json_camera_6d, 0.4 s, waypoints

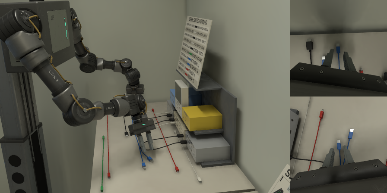R 11 231 1404, 26 96 -8, -85 19 -50, 28. L -53 23 2090, 11 74 66, 99 0 -17, 31. Base. Camera 1486, -5 -95 -29
{"right": {"position": [0.011, 0.231, 1.404], "rotation": [0.463, -0.199, -0.864, -0.846, 0.191, -0.498], "gripper": 0.028}, "left": {"position": [-0.053, 0.023, 2.090], "rotation": [0.129, -0.672, 0.729, 0.985, 0.003, -0.172], "gripper": 0.031}, "base": [0.000, 0.000, 0.000]}

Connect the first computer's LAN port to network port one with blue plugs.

{"right": {"position": [0.017, 0.269, 1.411], "rotation": [0.379, -0.180, -0.908, -0.897, 0.169, -0.408], "gripper": 0.026}, "left": {"position": [-0.050, 0.058, 2.108], "rotation": [0.105, -0.672, 0.733, 0.989, -0.003, -0.145], "gripper": 0.031}, "base": [0.000, 0.000, 0.000]}
